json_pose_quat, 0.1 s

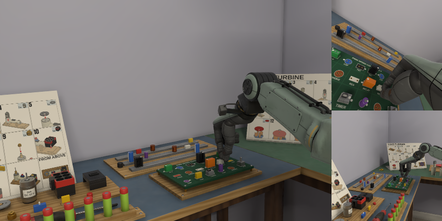R 474 -294 808, 8 -4 -100, 78 -62 9, 0, tips 20 48 149, 23 63 151, 8 53 90, -13 49 79. Base. Camera 130 513 1104, 56 -81 -18, -83 -56 -4
{"arm": {"position": [0.474, -0.294, 0.808], "rotation": [0.035, 0.899, 0.435, 0.030], "gripper": 0.000, "thumb": [0.020, 0.048, 0.149], "index": [0.023, 0.063, 0.151], "middle": [0.008, 0.053, 0.090], "ring": [-0.013, 0.049, 0.079]}, "base": [0.000, 0.000, 0.000]}

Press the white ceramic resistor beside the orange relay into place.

{"arm": {"position": [0.474, -0.294, 0.801], "thumb": [0.020, 0.053, 0.148], "index": [0.023, 0.058, 0.150], "middle": [0.008, 0.052, 0.086], "ring": [-0.013, 0.049, 0.075]}}
